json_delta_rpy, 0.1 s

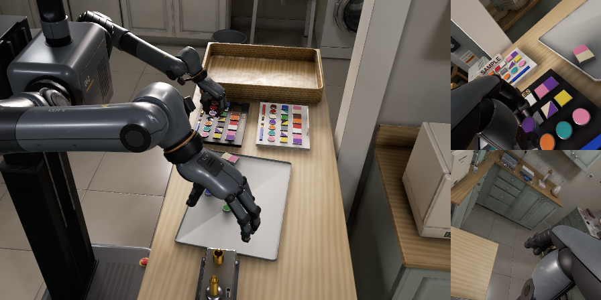R 503 -486 451, 0 0 -100, 94 -35 0, 96, tips 17 -13 122, 29 106 123, 6 107 125, -18 107 121. L 412 364 74, -2 -3 -100, -99 16 2, 21, tips 16 -26 123, 25 -65 124, 6 -63 125, -13 -42 58. Base. Camera 534 -1025 1033, -4 77 -63, 100 7 2

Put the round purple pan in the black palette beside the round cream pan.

{"left": {"position": {"x": -6.0, "y": 11.6, "z": -8.4}, "rotation": {"roll": -0.4, "pitch": 0.0, "yaw": 1.0}, "grip": 0.07}}
